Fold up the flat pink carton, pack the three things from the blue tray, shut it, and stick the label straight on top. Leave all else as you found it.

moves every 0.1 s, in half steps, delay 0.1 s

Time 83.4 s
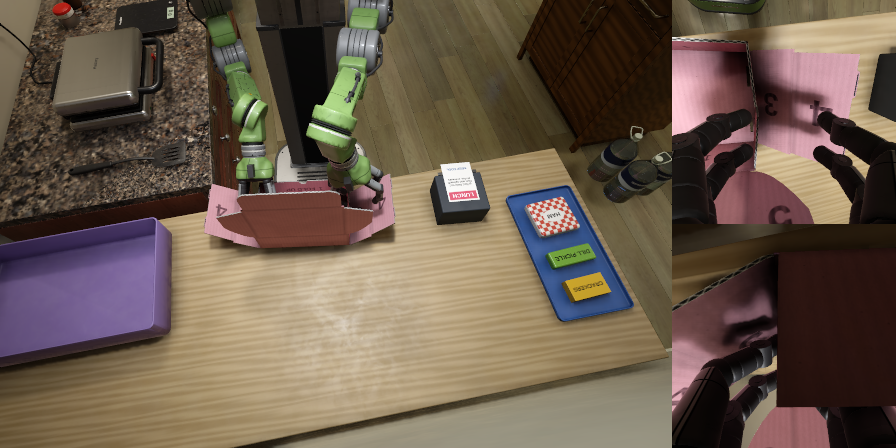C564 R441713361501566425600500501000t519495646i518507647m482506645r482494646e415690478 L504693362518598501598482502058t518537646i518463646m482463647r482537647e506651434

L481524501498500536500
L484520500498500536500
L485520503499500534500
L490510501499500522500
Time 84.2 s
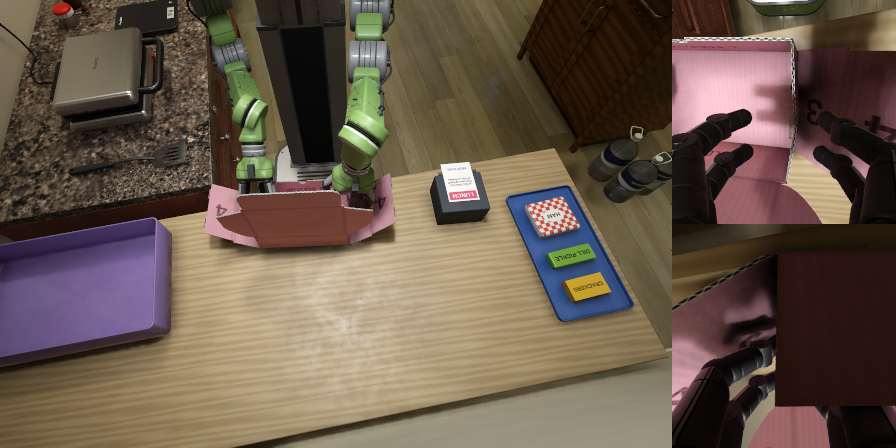C564 R441713361501566425600500501000t519495646i518507647m482506645r482494646e415689478 L498699361486599500599514502058t518537646i518463646m482462647r482537647e512659435

L546482503500500488500
L585466504501500478500
L604458506501498473500
L612458505500498475500
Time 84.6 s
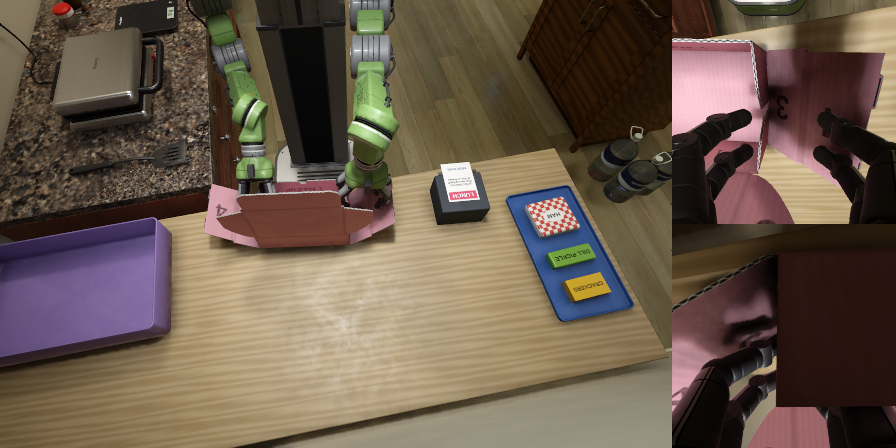C564 R441713361501566425600500501000t519495646i518507647m482506645r482494646e415689478 L513693362499600500600501503058t518537646i518463646m482462647r482537647e514654436

L614474505502500480500
L614492505501500487500
L603514505
Rt500531479i500454461m500458465 L585534504
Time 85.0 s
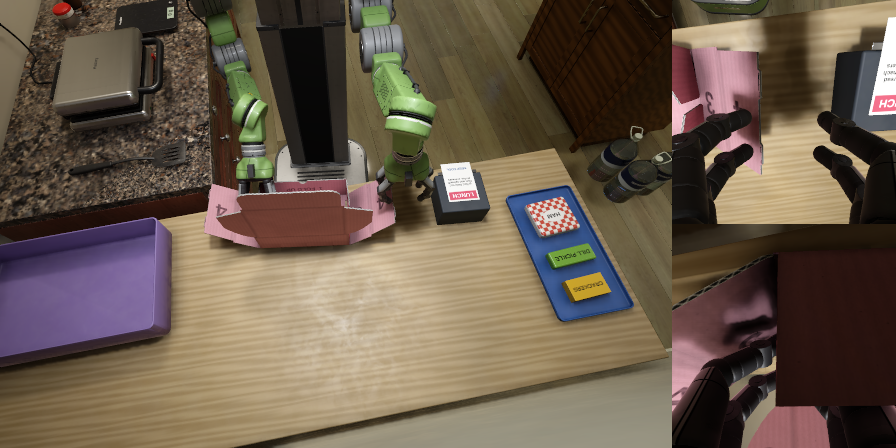C564 R441713361501566425600500501000t519495646i518507647m482506645r482494646e415689478 L535691363508600500600492503058t518537646i518463646m482462647r482537647e519651436

L551552503
L520558502e507532504
L501538503e499518506
L496512503
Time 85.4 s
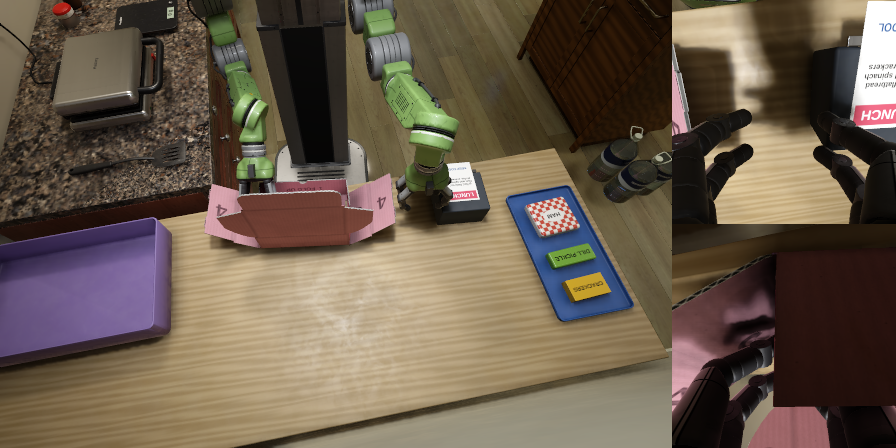C564 R441713361501566425600500501000t519495646i518507647m482506645r482494646e415689478 L544702363508600501600492503058t518537646i518463646m482462647r482537647e523656436

hold
L499498502
L497496501
R500500500 L478482502500500496500
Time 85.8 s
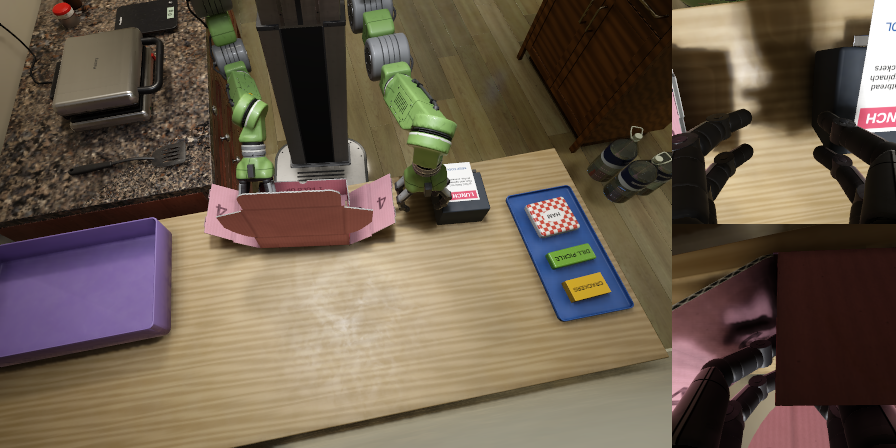C564 R441713361501566425600500501000t519495646i518507647m482506645r482494646e415689478 L544702363509600500600491503058t518537646i518463646m482462647r482537647e523657436

R500498500 L455468502500500491500
L446460502501500487500
L444458501501500482500
L444460501501500482500m500500499
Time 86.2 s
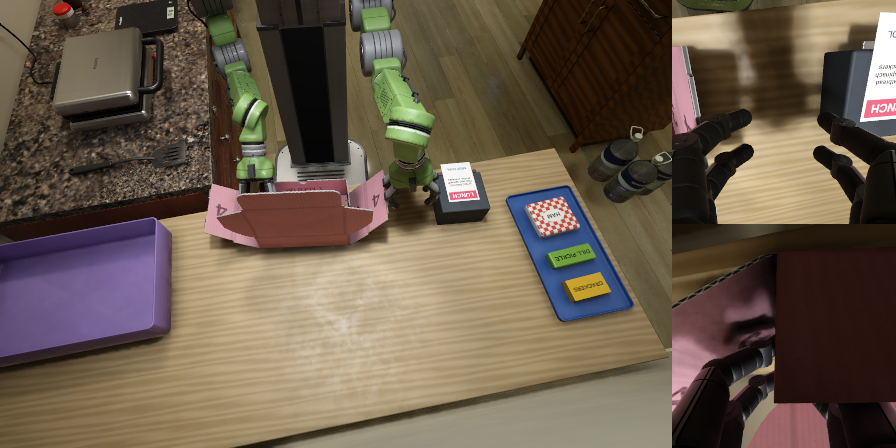C564 R441712361501566425600500501000t519495646i518507647m482506645r482494646e415689478 L536695363516599500599484503058t518537646i518463646m482463647r482537647e519654437

L443466500501500482500
L440472501501500487500
L438480500500500491500
L436490500
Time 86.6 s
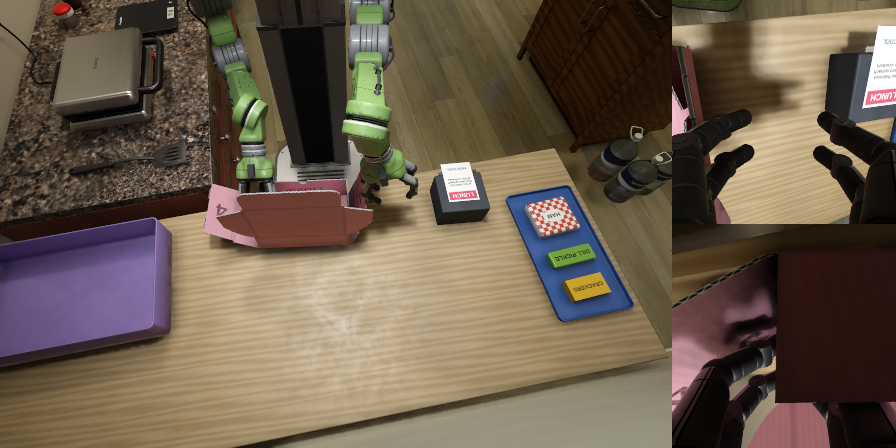C564 R441712361500566425600500501000t519495646i518507646m482506645r482494646e415689478 L523688363528596500596472503058t518537646i518463646m482464646r482537647e512650436

L434498499
L437510501500500504500
L443518500500500512500
L449526501500500521500m500499501
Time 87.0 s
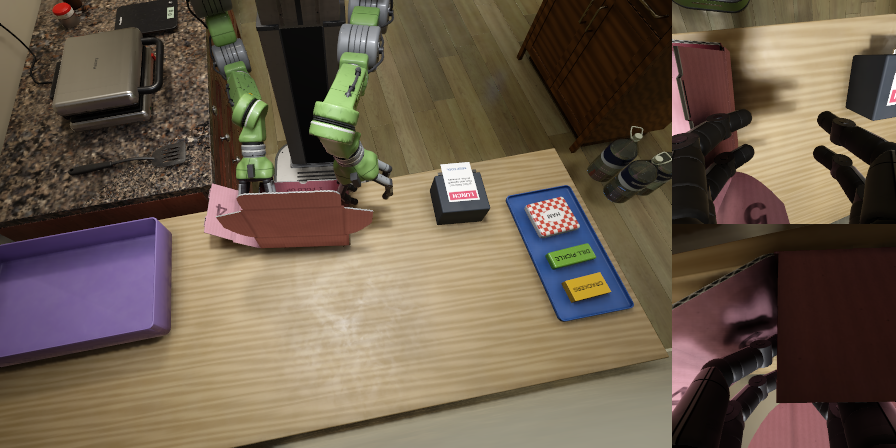C564 R441712361501566425600500501000t519495646i518507646m482506645r482494646e415689478 L510689362527596501596473503058t518537646i518463646m482464646r482537647e507649435

L458532502500500528500e506522501
L469532501499500534500m500498501e514518508
L478526502498500536500m500497500
L480522503497500537500
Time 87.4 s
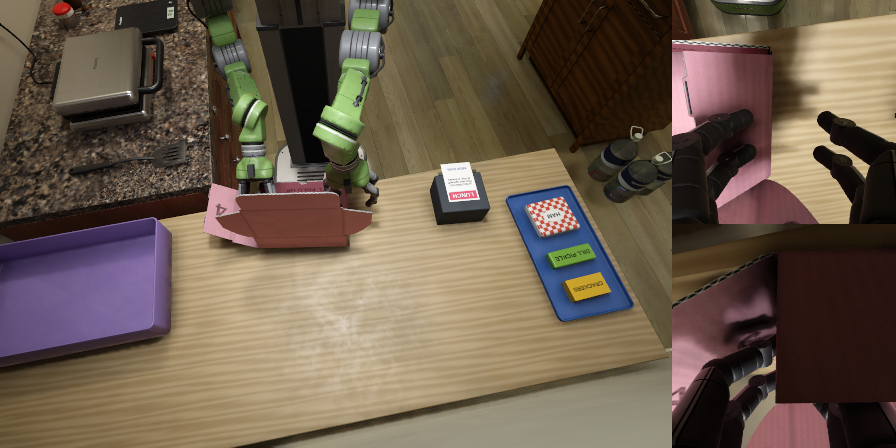C564 R441712361500567425600500501000t519495646i518507646m482506645r482494646e415690478 L500696362503600500600497503056t518537646i518465646m482466647r482537647e509654435

L483522502498502536500i500497501m500495500
L490514501499502522500m500494501
Li500497501m500493501
Li500497500m500494501
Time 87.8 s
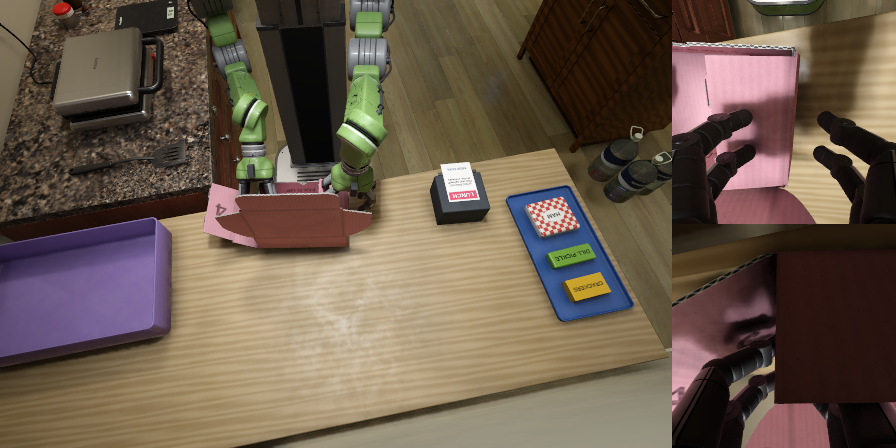C564 R441712361500567425600500501000t519495646i518507646m482506645r482494646e415690478 L498699362486599499599514502058t518537646i518463647m482465646r482537647e511658436

R499498502
Li500499500m500495500
L496504500500500504500t500495500i500505500m500504500r500495500
L490514497501502514500i500505500
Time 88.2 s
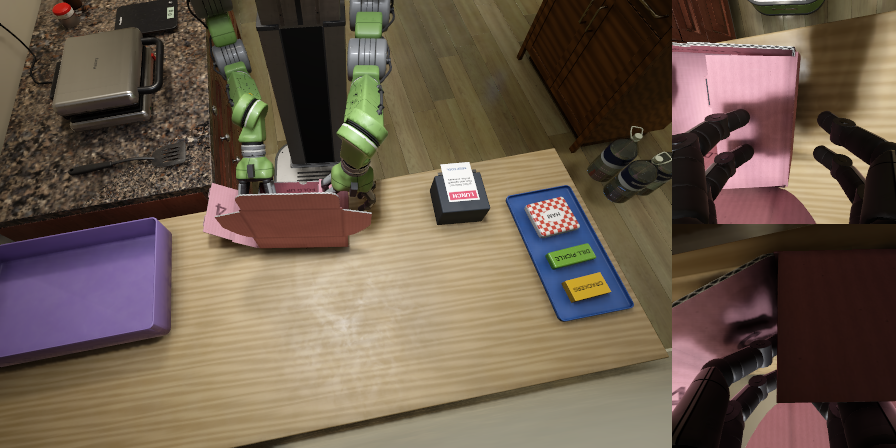C564 R441712361500567425600500501000t519495646i518507646m482506645r482494646e415690478 L497699362486599499599514502060t518537646i518461647m482463647r482537647e512659436

L491522495501504523500t500495500i500505500m500505500r500495500
L499524497500504525500t500495500i500505500m500505500r500495500
L504524500499500522500t500495500i500505500m500505500r500495500
L505524503500500521500t500495500i500505500r500495500
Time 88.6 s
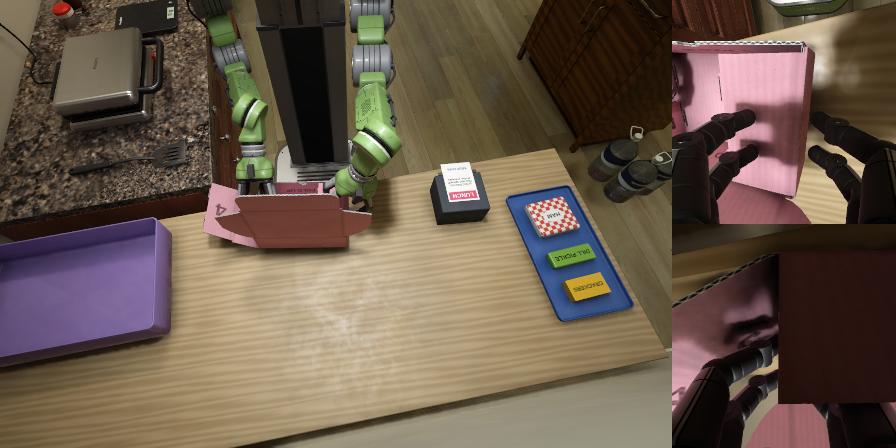C564 R441712361500567425600500501000t519495646i518507646m482506645r482494646e415690478 L496703361470595500595530500047t518530647i518467647m482468646r482531647e514662435

L507522504499500518500t500495500i500506500r500495500
L506522501500500516500t500495500i500506500m500505500r500495500
L503522502t500495500i500506500m500499500r500495500
L502520501499500493500t500501500i500500499m500499500r500495500
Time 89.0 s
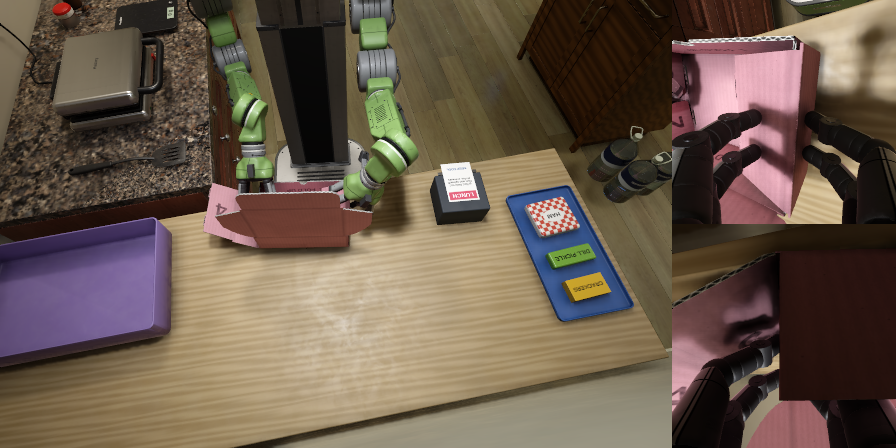C564 R441712361500566425600500501000t519495646i518507646m482506645r482494646e415690478 L496708361458591500591542500037t518525647i518472647m482471647r482525647e517667436

L499518502500500479500t500502500i500500499r500495500
L498518503500500475500t500494498i500511497m500510498r500492497
L498518503500500475500
L501516503500498472500
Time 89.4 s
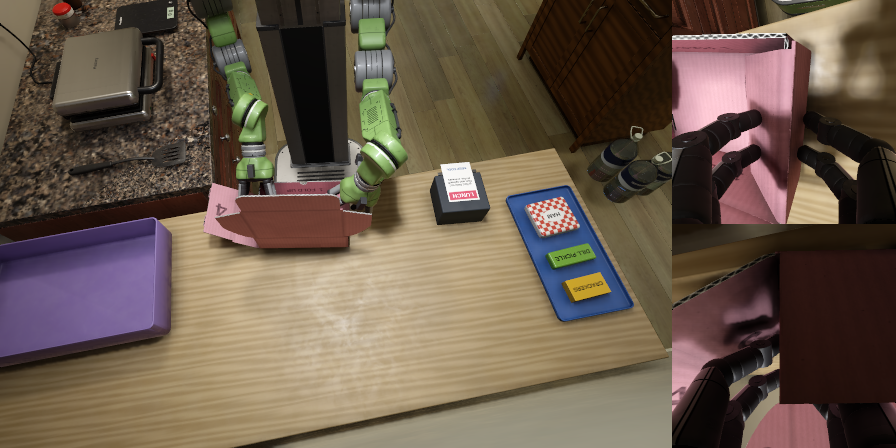C564 R441712361500567425600500501000t519495646i518507646m482506645r482494646e415690478 L497711361469595500595531500031t518522646i518475645m482473646r482519646e516667436

L501512503500500472500
L503510504500500472500t500498499i500506499m500505499r500496499
L503508504500500475500t500495500i500509499m500507499r500493499
L503506502500500479500t500495499i500509498m500508498r500492498
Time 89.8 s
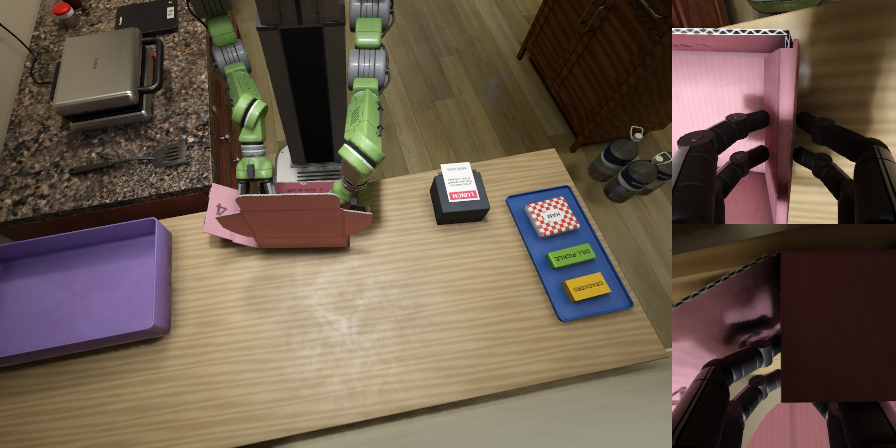C564 R441712361500567425600500501000t519495646i518507646m482506645r482494646e415690478 L497713361488599500599512501021t518517644i518481644m482479645r482516644e512666436

L505504503500500484500t500494499i500510498m500508498r500492498
L508504502500500484500i500511497m500509498r500491497
L508506502499500486500t500494498i500512496m500510497r500490496
Rt499530480m500458464 Lt500493497i500513496m500511497r500488496
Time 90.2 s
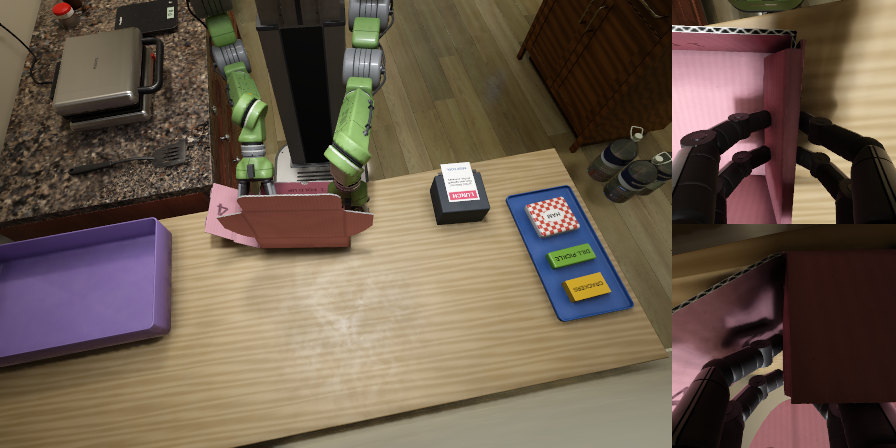C564 R441712361501567425600500501000t519495646i518507647m482506645r482494646e415690478 L498713361499600500600501501017t518515645i518482644m482481644r482515644e509665436

L505504503500500500500t500492497i500514496m500512496r500487495
L508504502501502510500t500491496i500515495m500513496r500485494
L508504502499502518500t500490496i500516495m500514495r500484493
L508504502500500521500i500518494m500515495r500483493
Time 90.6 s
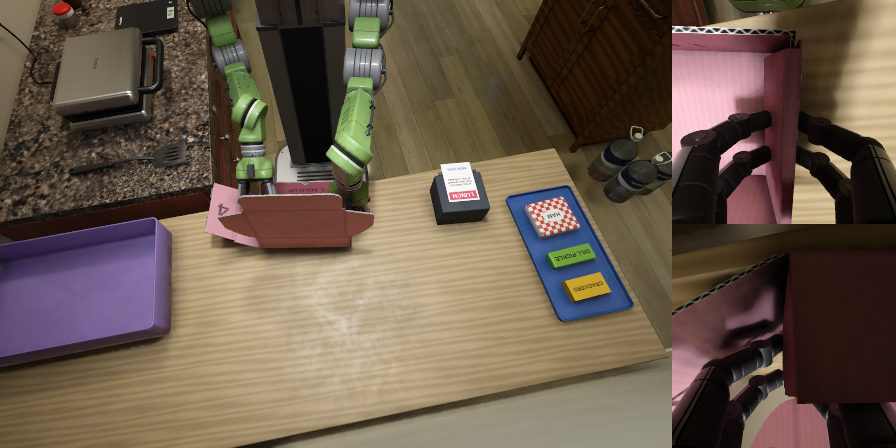C564 R441712361501567426600500501000t519495646i518507647m482506645r482494646e415690478 L499714361493600500600507500016t518514644i518482644m482482644r482514644e510666436

L508504502500500521500t500490495i500520492m500517493r500482492
L508504502500500521500t500489495i500522491m500519492r500482492
L505504503499500518500i500524490m500521491r500482492
Lt500489495i500525489m500523490r500481491
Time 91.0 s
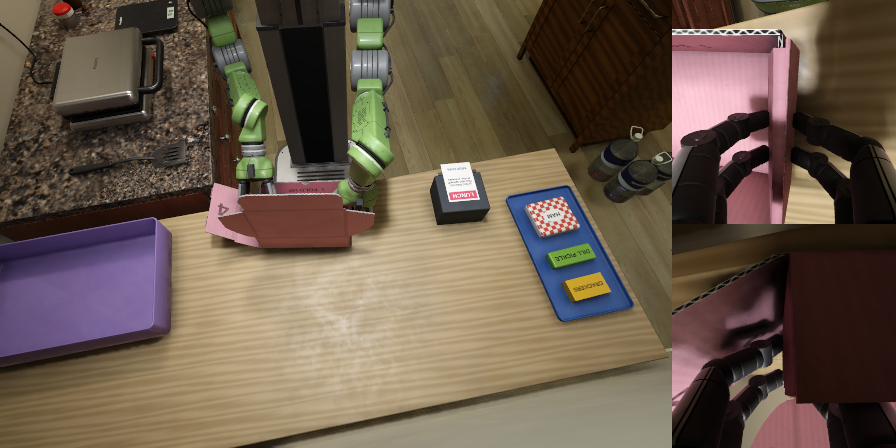C564 R441712361501567425600500501000t519495646i518507647m482506645r482494646e415690478 L499714361480598500598520501015t518513644i518482645m482481645r482512643e513667437

Lt500489495i500527488m500524489r500481491
Lt500488495i500528487m500525489r500480491
Lt500487494i500529486m500526487r500479490
Li500530485m500528487r500478490
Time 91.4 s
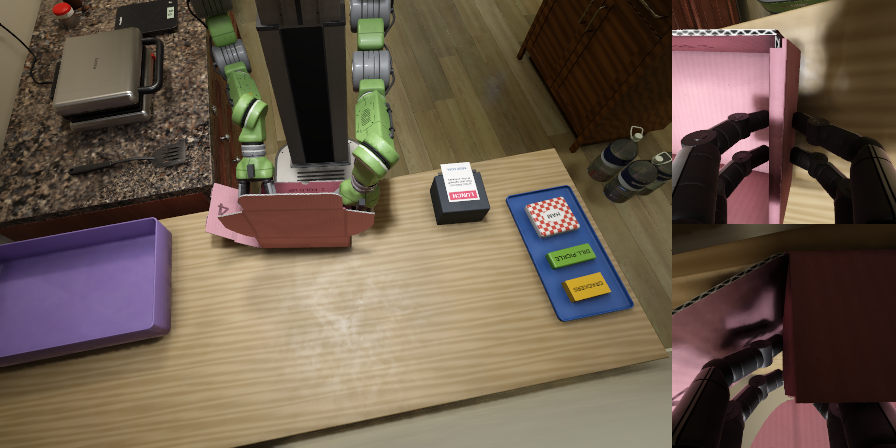C564 R441712361501567425600500501000t519495646i518507647m482506645r482494646e415690478 L499714361477597499597523501015t518512643i518482645m482481645r482512643e514668437

Lt500486494i500531484m500529486r500477489
Lt500485493i500532483m500530485r500476488
L501502503500500504500t500484492i500533482m500530484r500475487
L499502502500500512500t500484492m500529484r500474486
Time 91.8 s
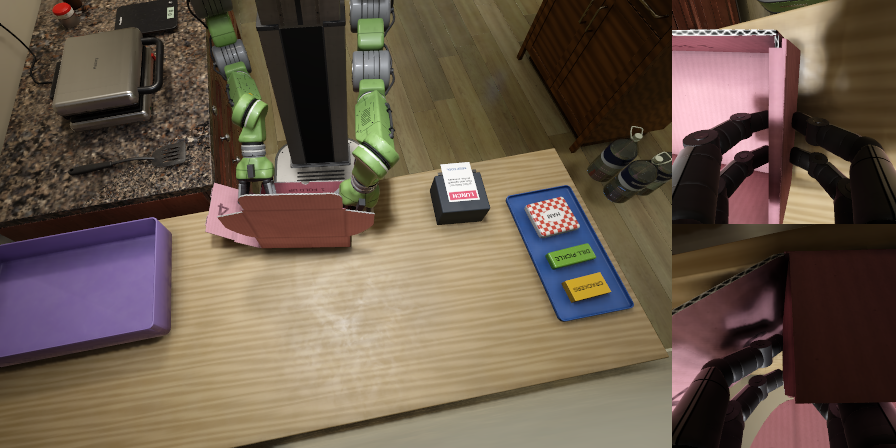C564 R441712361501567425600500501000t519495646i518507647m482506645r482494646e415690478 L499714361477597499597523501011t518512643i518485644m482485644r482511643e514668437

L496500503501500514500t500484492i500527485m500525487r500474486
L495498502499502513500t500485492r500475486
L494498503499502513500t500484491i500527484m500524486r500474485
L496498503500500512500t500484491i500529483m500526485r500473484
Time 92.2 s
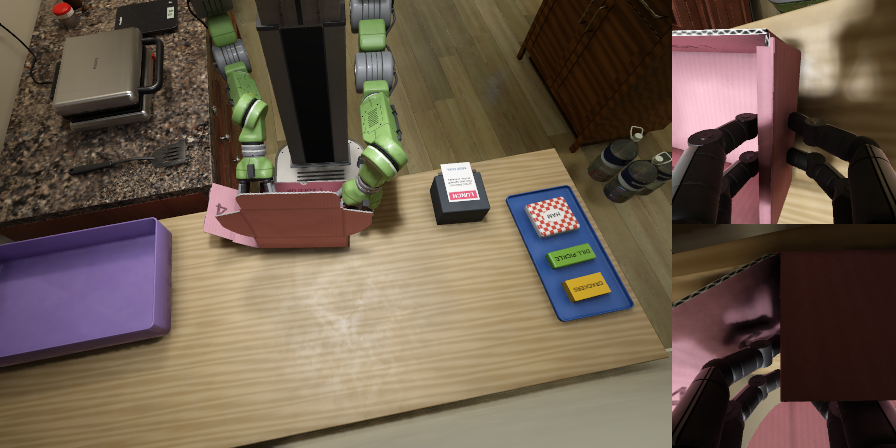C564 R441712361500566425600500501000t518495646i518507646m482506645r482494646e415690478 L499714361469595499595531500004t518509642i518489643m482488643r482509642e516669437

L496498503500500509500t500484491i500530481m500527484r500472483
Lt500483491i500531480m500528483r500471483
Lt500482490i500532478m500530481r500470481
hold
Lt500481489i500534477m500532479r500468480
Li500535476r500468479
L499498502501502498500t500486492i500527484m500524486r500476486
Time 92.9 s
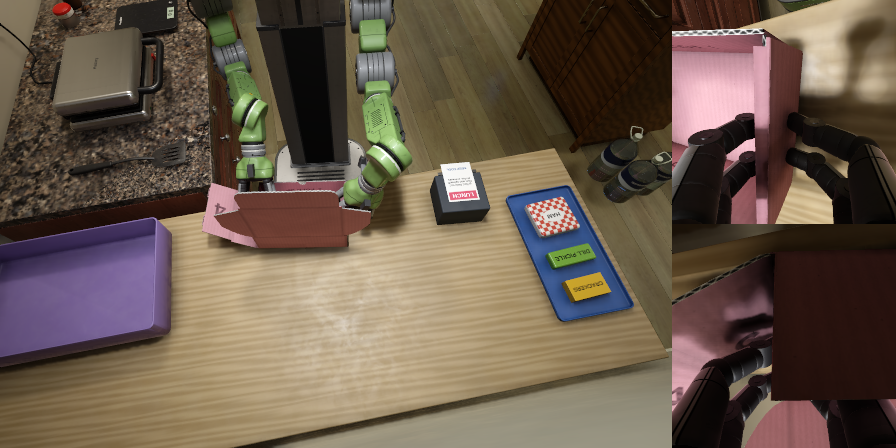C564 R441712361500566425600500501000t518495646i518507646m482506645r482494646e415690478 L498714361465594499594535501004t518508642i518489643m482488643r482509642e517669437

L496500503501502489500t500496498i500508497m500508497r500492497
L496500503501500478500t500501500i500499500m500499500r500501500
L496500503501500473500t500501500
L496502503500500472500t500502500i500498500m500498500r500502500
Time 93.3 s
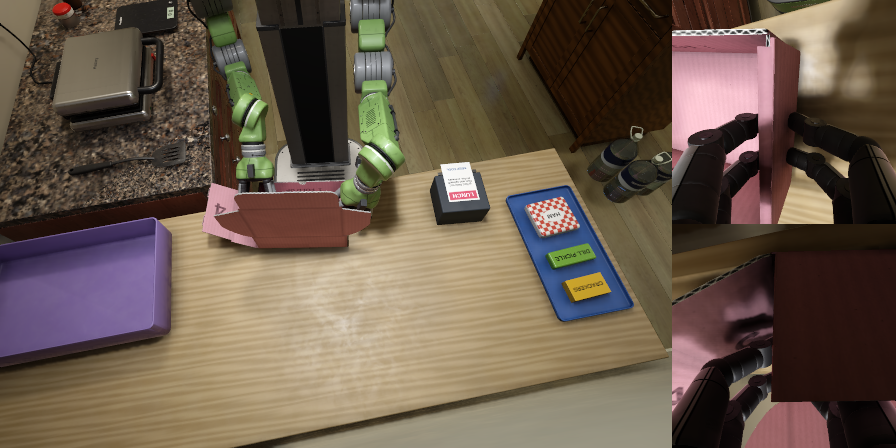C564 R441712361500566425600500501000t518495646i518507646m482506645r482494646e415690478 L498714361476597499597524501007t518510642i518487644m482487643r482510642e513668437

L496502503501500470500t500502500i500498500m500498500r500502500
L496496503500500472500t500508501i500492501m500492501r500508502
L497470501499500481500t500516503i500487502m500487502r500518503
L502444501500500491500t500515503i500487502m500487502r500518504
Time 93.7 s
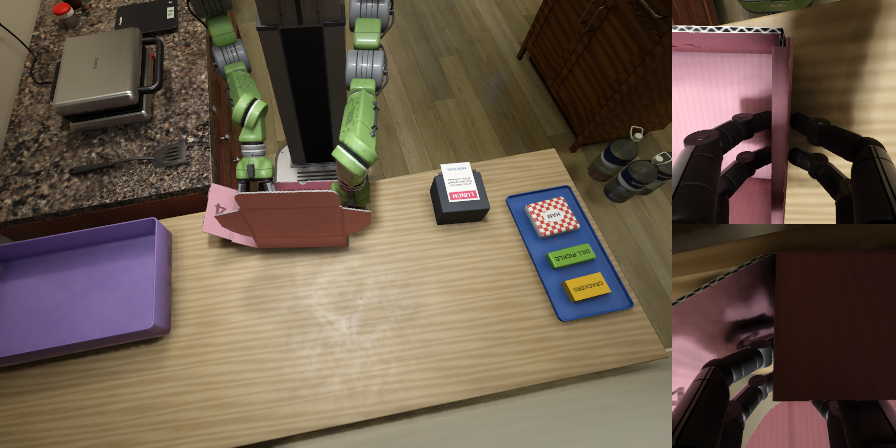C564 R441712361500566425600500501000t518495646i518507646m482506645r482494646e415690478 L498714361494600500600506501013t518513643i518485644m482484644r482513642e510666436

L503432502501500494500t500511503i500490502m500491502r500512503
L510438503500500491500m500495501
L527454501500500484500
L538478501501500478500
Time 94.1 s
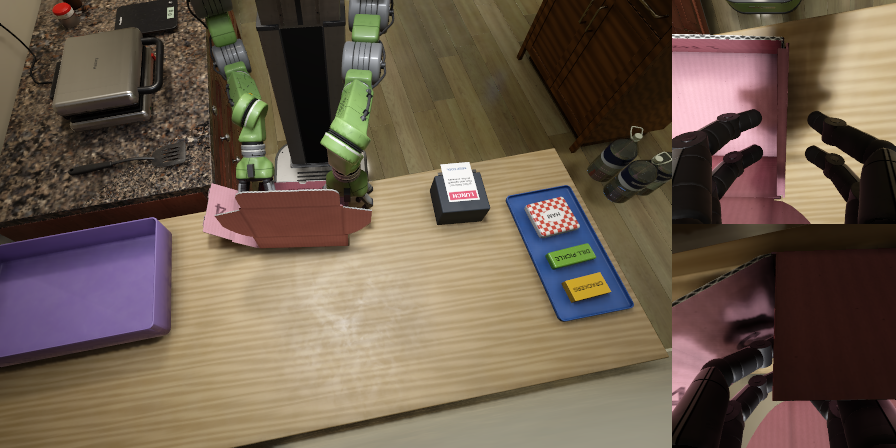C564 R441712361501566425600500501000t518495646i518507646m482506645r482494646e415690478 L499702361501600500600499501041t518529646i518472646m482472646r482529646e509659435

L530502501500500484500i500499500m500499501e498490499
L512516502499502493500e499502502
L503520502t500501500
L501522503501500498500
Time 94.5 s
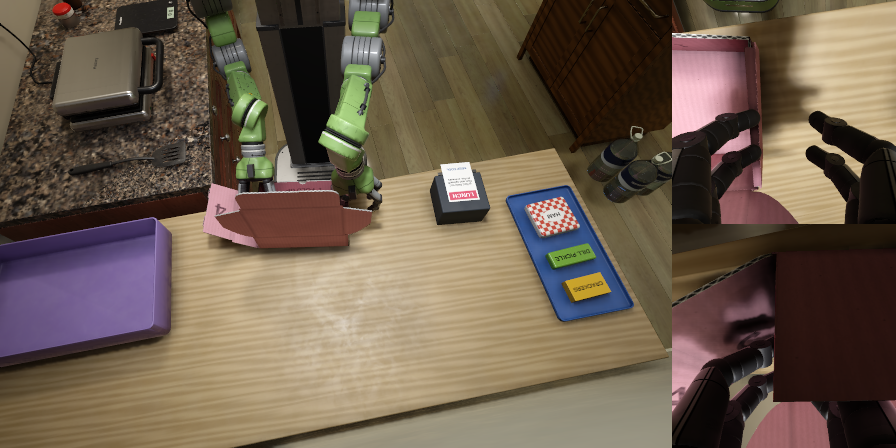C564 R441712361501566425600500501000t518495646i518507646m482506645r482494646e415689478 L505700361512599500599488500043t518529647i518470646m482471646r482529646e508656435

L500522504
L502528505m500497501
L503534504i500497502m500496501
L504538505i500495503m500494502
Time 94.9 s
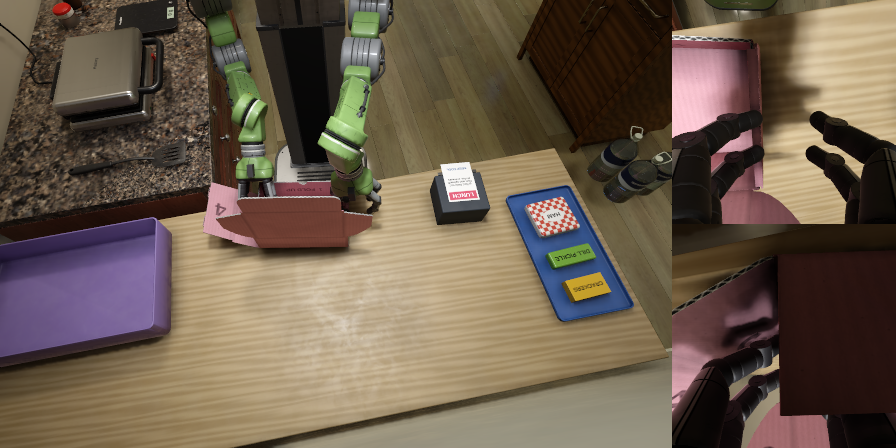C564 R440712361500567425600500501000t518495646i518507646m482506645r482494646e415689478 L504702360511599499599489500041t518530647i518474644m482474645r482529646e508658435

Li500493504m500492503
Li500491505m500490504
Rt501530481 Li500490505m500489504
Li500489505m500487504
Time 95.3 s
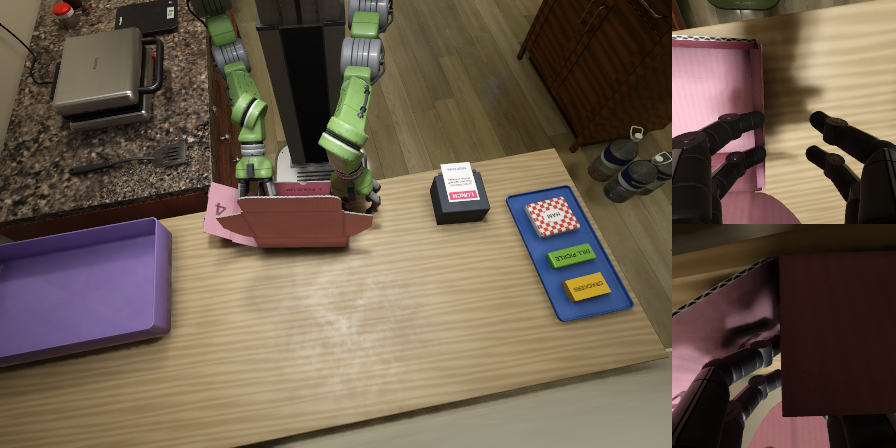C564 R440712361500566425600500501000t518495646i518507646m482506645r482494646e415689478 L504702360510599499599490501039t518530647i518475644m482476644r482529646e508658435

Rt501522488i499464476m499467478r499533478 L507532504i500488506m500486505
Rt500507497i500488495m500489495r500511495 L506514506i500487506m500485505
Rt499500500i500501500m500501500r500499500 L502498505502500497500i500486506m500485504
Rt499499500i500501500r500499500 L481494505502500501500m500487503
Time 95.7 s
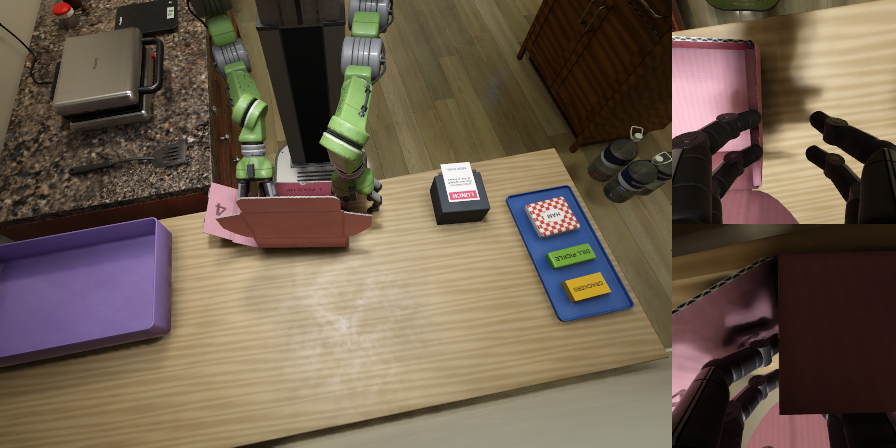C564 R440713361500567425600500501000t519494647i518507647m482507646r482494646e415690478 L505701361511599499599489501044t518530647i518471647m482471647r482529646e509657435

Rt499499499i500501499m500501499r500499499 L463498504501500503500
Rt500498499i500501499m500501499r500499499 L456518505500500504500m500494500
R500490504503500499500t500495499i500506500m500506500r500495500 L461542504i500496500m500497500
R501466507518502501500t500488499i500513500m500512501r500489500 L476568505501500503500i500496499m500497499
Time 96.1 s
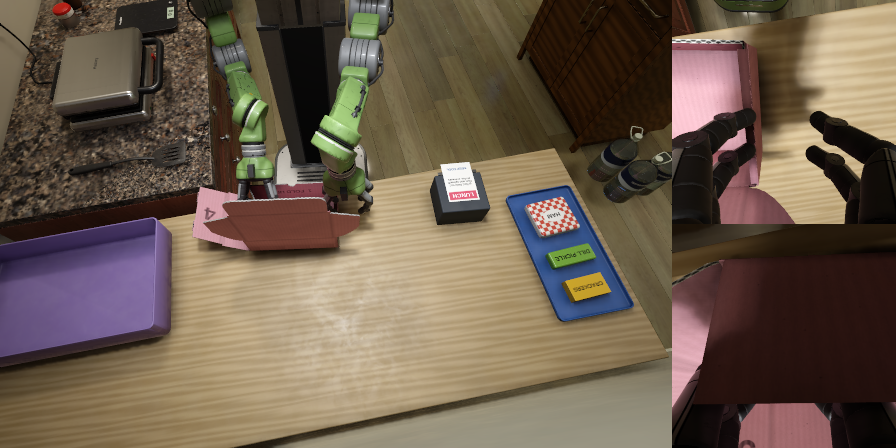C564 R441712361500566425600500501004t518490647i518510647m482509645r482491646e415690478 L498701360507600499600493501046t518530647i518469648m482466648r482529646e507657434

R496444507532502504500t500482499i500517500m500517501r500484500 L488592505m500494500
R489436503541502505500t500482500i500518500m500519501r500482500 L499602506i500483506m500505499
R476444498547502506500t500483501i500518500m500520501r500479501 L502602505i500472513m500507499
R447452484556504506500i500512500m500513500r500481501 L500594504i500457521
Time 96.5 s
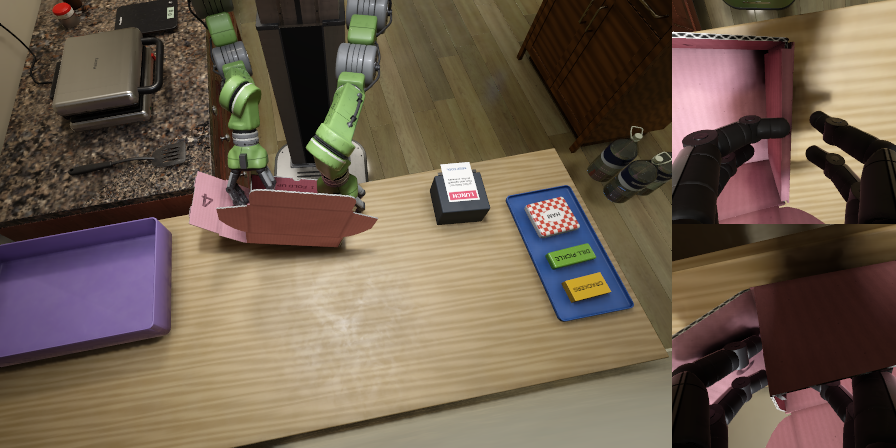C564 R437699364497583445600503500040t518474645i518530647m482530647r482472646e420682463 L494709360505600499600495501012t518530647i518502622m482466647r482529646e506663433

R420462478563504506500t501486502r500490501 L502586505i500446527m500504499
R411464475563504506500r500497500 L501560503i500457517
R410462484557504505500t500499500 Li500495500
R403472494545502505500 Li500500499
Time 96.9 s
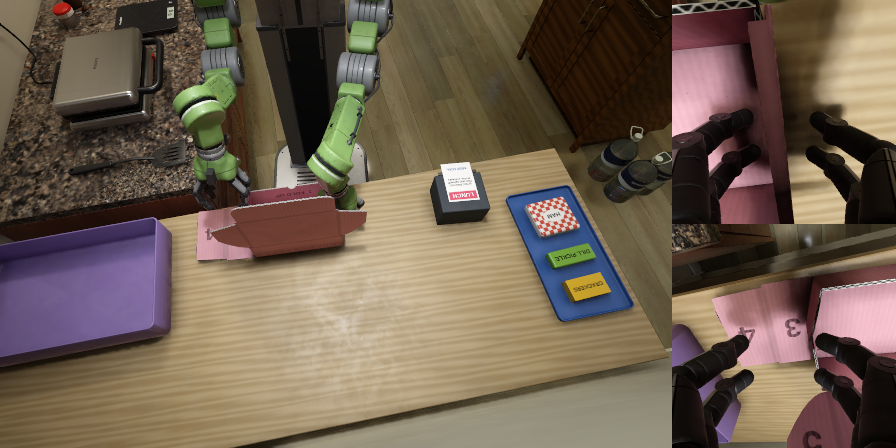C564 R422693361493598481600507500059t519461647i518536647m482537647r482462647e420668445 L494719360506600501600494501051t518530647i518463648m482470647r482529646e506667435

R388486499528502504500 Li500503500
R385506500515502502500 Li500504501
R399524500e463498488 Li500504501
R430542502 Li500504501
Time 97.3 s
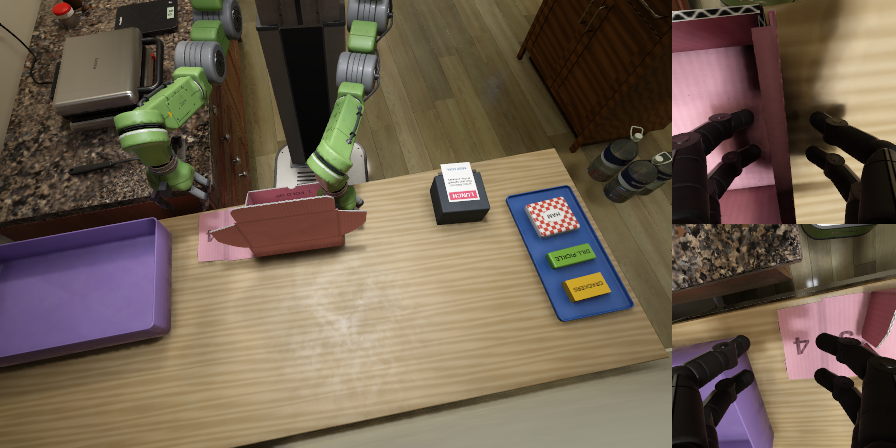C564 R399692360492600500600508500058t518462647i518536647m482537647r482462647e413654433 L494719360506600500600494501049t518530647i518466647m482470646r482529646e506668435

R470560504 Li500504501
R498554503 L504508505i500504501
R506528501 Li500505501
hold
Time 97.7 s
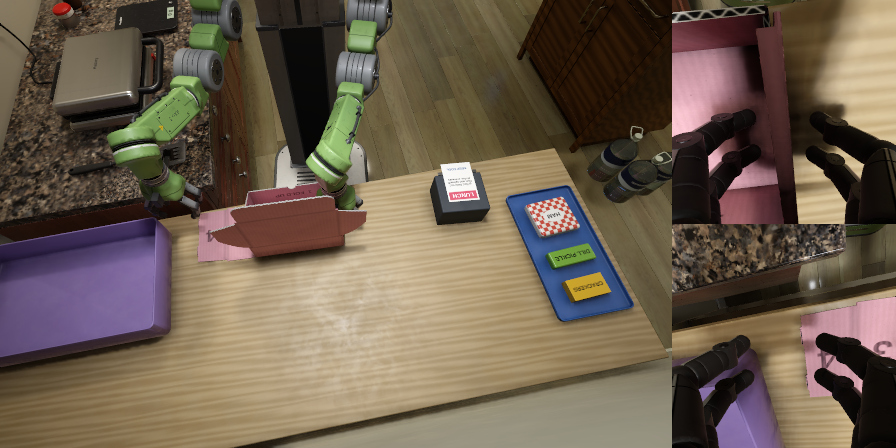C564 R392702360492600501600508500058t518462647i518536647m482537647r482462647e409659434 L493719360506600500600494501048t518530647i518467647m482470646r482529646e506668435

Li500506500
Li500507500
Li500507500
Li500505500
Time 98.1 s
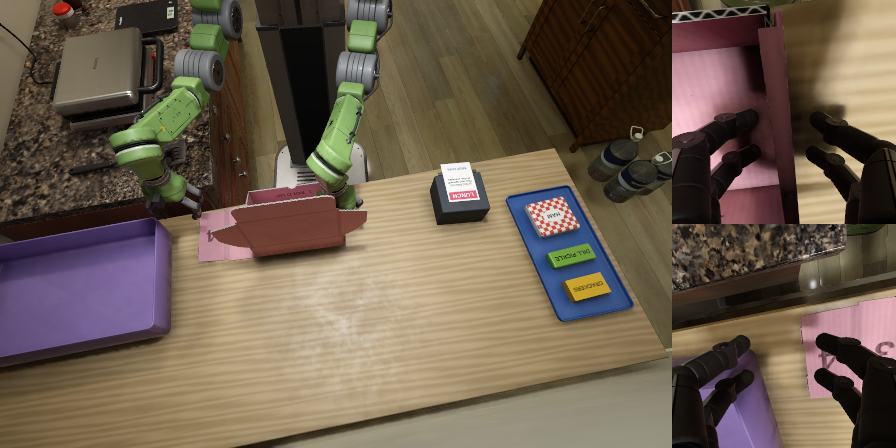C564 R393703360491600500600509500058t518462647i518536647m482537647r482462647e410660434 L493719361506600500600494501044t518530647i518471646m482470646r482529646e506668435

R503498502
hold
Li500499501
Li500497501m500499501
Li500496501
R504496500500498500500t500498500i500503500m500503500r500498500 L503500504t500497500i500502501m500502501r500497500
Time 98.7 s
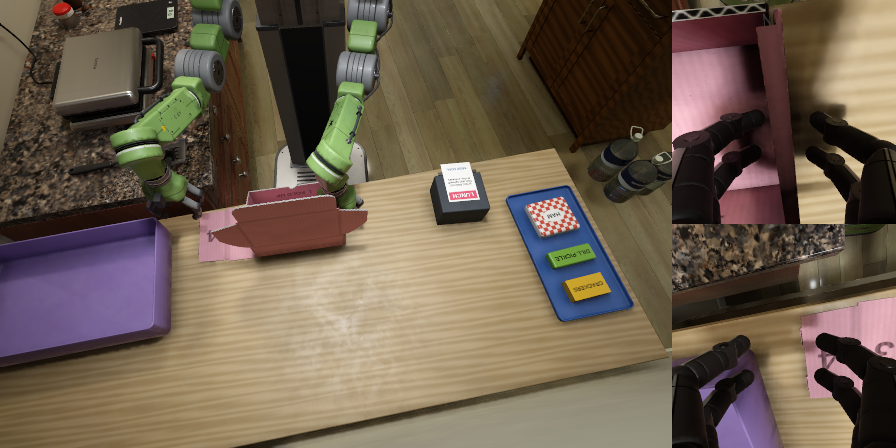C564 R393702360491600500600509500058t518462647i518536647m482537647r482462647e410660434 L494719361506600500600494501040t518530647i518475646m482471646r482529646e506668436

R522486501500494491500t500497500i500505500m500504500r500497500 L503470504500494500500t500495500m500504501r500495500
R542474503501490482500i500504500 L503434504500488504500i500502500m500505500
R550468505501488478500 L503412504501486507500i500505499m500504499r500496500
R552466506502488476500 L501414507501490507500t500490497i500515495m500515495r500486496
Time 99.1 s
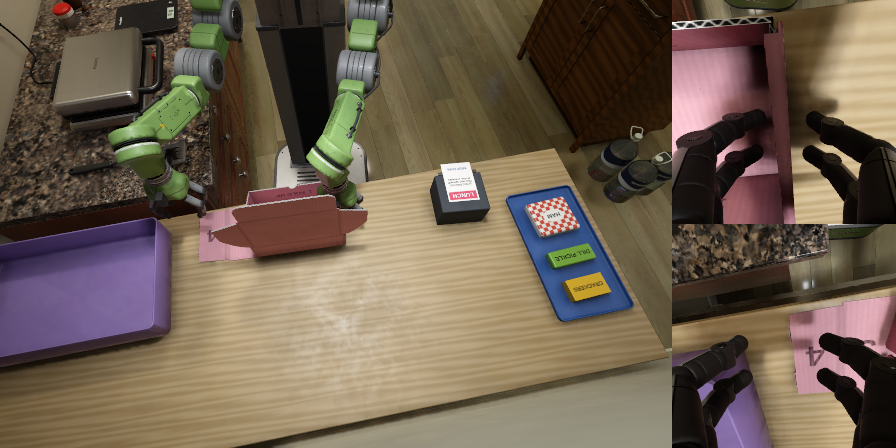C564 R398700360498600501600502504064t518460647i518540647m482540647r482460647e410658434 L494713361505600500600495505034t518526647i518476647m482473647r482526646e506665436

R553468504500490475500r500499500 L495434513500514504500t500498499i500503499m500504499r500497499
R554476503502492476500 L486460522499540502500t500500501i500496501m500499501r500502501
R556486502502494476500 L480480528498556499500
R559492501502496476500 L479492529497562496500t500502501
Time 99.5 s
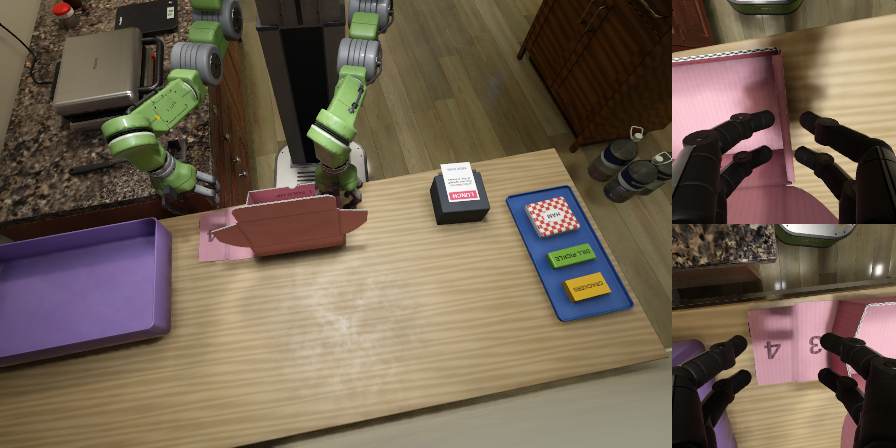C564 R411693361517599503598483512065t518460647i518541647m482541647r482459647e410654432 L492698364501600498599499490027t518523646i518480646m482479646r482521646e506658438

R558498503503498479500 L479498529497564496500
R558500503503500479500 L479498529497564496500e497490530
R561502502503500479500 L479498529497566496500e498496529
R556502502503500479500e504512493 L479498529497566496500e497510526
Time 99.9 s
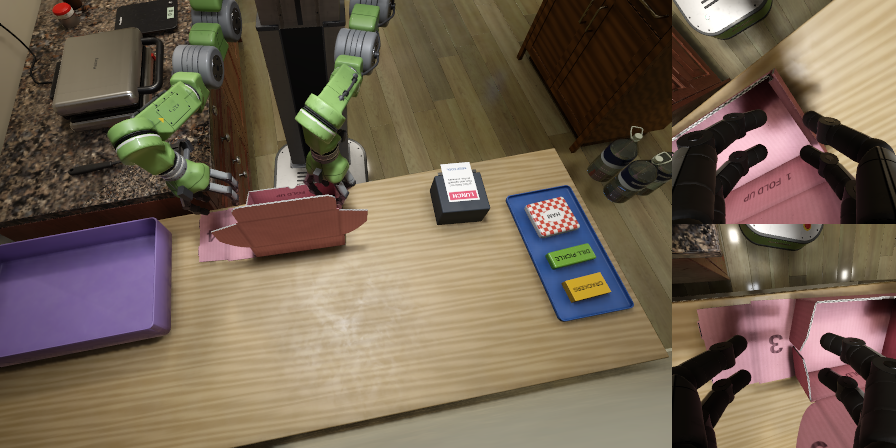C564 R422693361531595505594469513065t518460647i518541647m482541647r482459647e411655432 L488698369503600496587496450031t518524647i518477647m482477647r482524647e505657443

R535500503501500487500e503492504 L479498529497566496500e496518523
Re502484505 L479498529497564496500e497518521
R503498504 L479500529497566496500e499516522
L479504529497564496500e502514522
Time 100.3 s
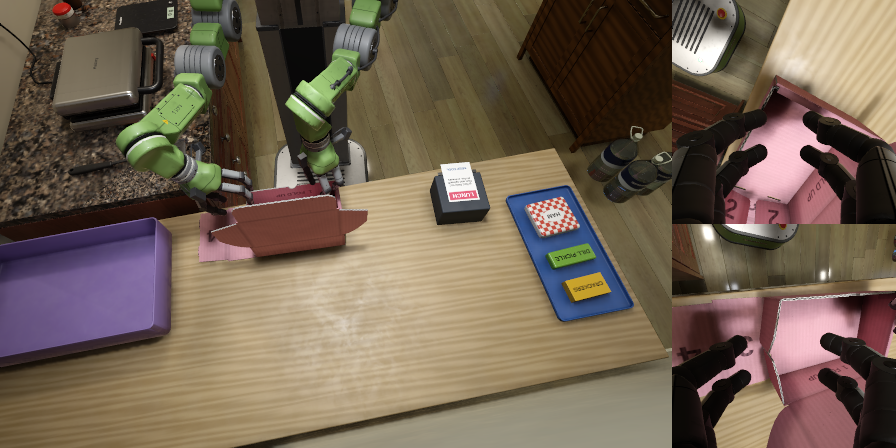C564 R430693361540592506591460513065t518460647i518541647m482541647r482459647e412655432 L482698376502600492548492413032t518524647i518477647m482477647r482524647e505660451

Re499500497 L482518524497552496500e502518522
L487536518498538499500
L495550509500520500500
L500554504500506500500
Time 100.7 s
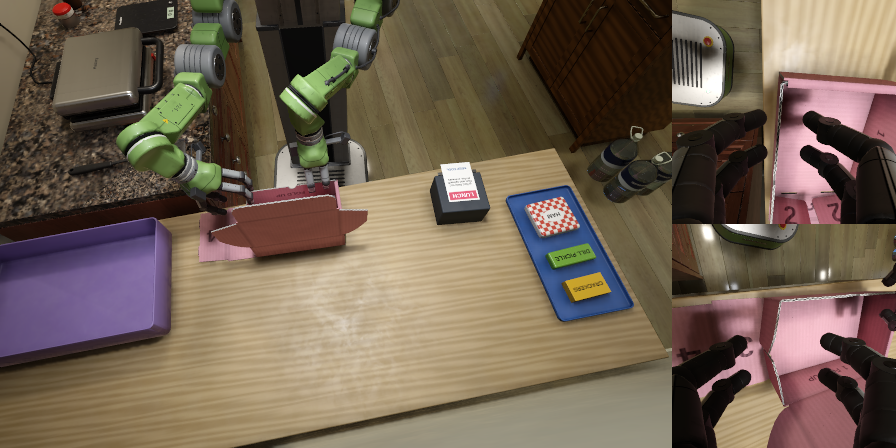C564 R430693361540591506591460513065t518460647i518541647m482541647r482459647e412655432 L479702380501599490516489402032t518524647i518477647m482477647r482524647e505664454

L501538503
hold
hold
hold
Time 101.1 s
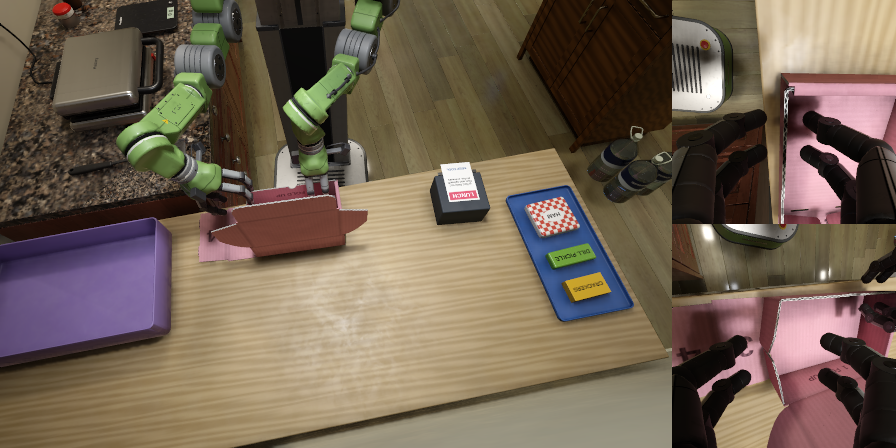C564 R430693361540592506591460513065t518460647i518541647m482541647r482459647e412655432 L479709380501599490513490401032t518524647i518477647m482477647r482524647e506668455

hold
hold
R499500502 L503500502
hold
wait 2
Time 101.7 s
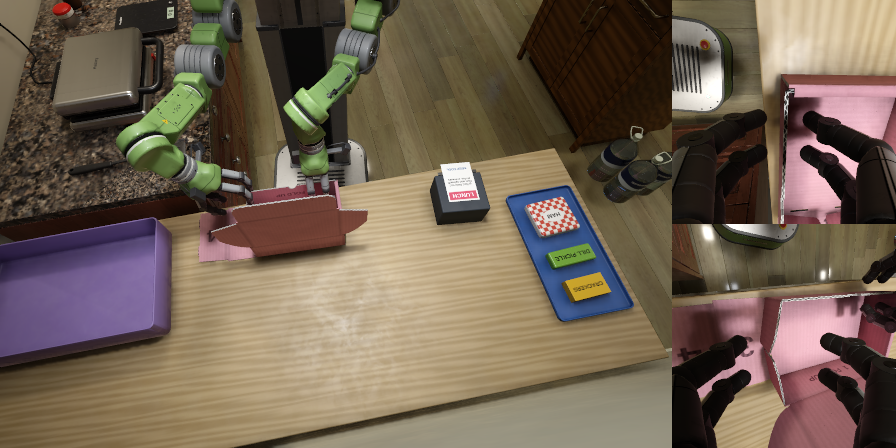C564 R430693361540592506591460513065t518460647i518541647m482541647r482459647e412655432 L479709380501599490514490401032t518524647i518477647m482477647r482524647e506668456

L502498501t500495500i500505500m500505500r500494500
L501498498
Lt500495500i500505500m500505500
Lt500495500i500505500m500505500r500494500
Lt500495500i500505500m500505500r500494500
